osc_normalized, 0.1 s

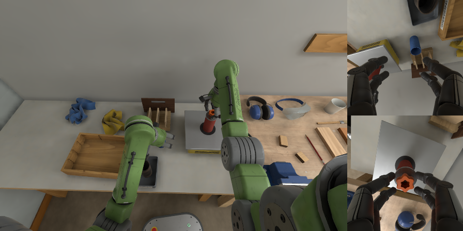R 566 -266 150, 0 0 -100, 98 19 0, 38, tips 19 -27 147, 18 27 147, -18 28 147, -18 -28 147. L 447 5 167, 39 -21 -90, 46 89 0, 72, tips 19 44 146, 18 -44 146, -18 -44 146, -18 44 146. Base. Camera 107 -10 780, 59 -7 -80, -13 -99 0

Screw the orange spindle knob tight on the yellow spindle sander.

[0.002, 0.002, 0.000, 0.001, 0.003, 0.322, 0.38, 0.000, 0.000, 0.000, 0.000, 0.000, 0.000, 0.000, 0.000, 0.000, 0.000, 0.000, 0.000, 0.000, 0.000, 0.000, 0.000, 0.000, 0.000, -0.14, 0.000, 0.000, 0.000, 0.000, 0.000, 0.000, 0.000, 0.000, 0.000, 0.000, 0.000, 0.000, 0.000, 0.000, 0.000]
